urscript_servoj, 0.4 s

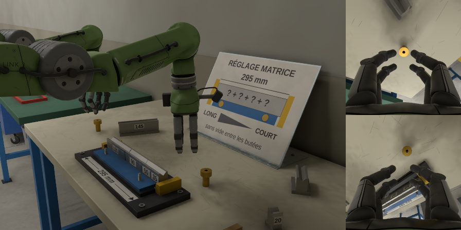R joints -10 0 70 31 139 119 -82, 571 -109 111, 7 0 -100, -61 -79 -5, 30, tips 18 -23 147, 18 22 147, -18 22 147, -18 -23 147. L joints 26 11 58 28 40 -119 44, 543 419 88, 0 0 -100, -87 -49 0, 30, tips 19 23 147, 18 -23 146, -18 -23 146, -18 23 146. Torso joints 798. Base. Camera 80 -773 441, 53 79 -29, 83 -56 -1
servoj([-0.1807, 0.0058, 1.2152, 0.5380, 2.4280, 2.0814, -1.4377]) # right
rq_move(195) # right
set_thumb([0.018, -0.023, 0.147]) # right
set_index([0.018, 0.022, 0.147]) # right
set_middle([-0.018, 0.022, 0.147]) # right
set_ring([-0.018, -0.023, 0.147]) # right
servoj([0.4461, 0.1959, 1.0082, 0.4827, 0.7057, -2.0809, 0.7718]) # left
rq_move(195) # left
set_thumb([0.019, 0.023, 0.147]) # left
set_index([0.018, -0.023, 0.146]) # left
set_middle([-0.018, -0.023, 0.146]) # left
set_ring([-0.018, 0.023, 0.146]) # left
set_torso([0.798])
set_base([0.000, 0.000, 0.0000])

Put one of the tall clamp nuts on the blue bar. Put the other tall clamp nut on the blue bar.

servoj([-0.1013, 0.2504, 1.0237, 0.3783, 2.4723, 2.0140, -1.6165]) # right
set_index([0.018, 0.023, 0.147]) # right
set_middle([-0.018, 0.023, 0.147]) # right
servoj([0.4455, 0.1893, 1.0118, 0.4882, 0.7046, -2.0802, 0.7693]) # left
set_index([0.018, -0.023, 0.147]) # left
set_middle([-0.018, -0.023, 0.147]) # left
set_ring([-0.018, 0.023, 0.147]) # left
set_base([0.000, 0.000, 0.0001])
